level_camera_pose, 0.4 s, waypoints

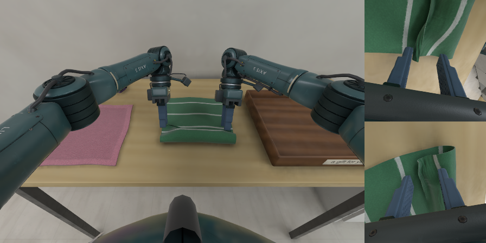R 148 408 399, -6 87 -50, -1 -50 -87, 36. L -63 406 409, 4 87 -50, -1 -50 -87, 36. Base. Head 0 45. Camera 446, 0 70 71, 100 0 0
R537602350494587450499450413036 L484602352504587450499450413036 B500500500 E500500

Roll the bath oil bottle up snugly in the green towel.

R537597351494591458499458409036 L484596353504591458499458409036 E501500
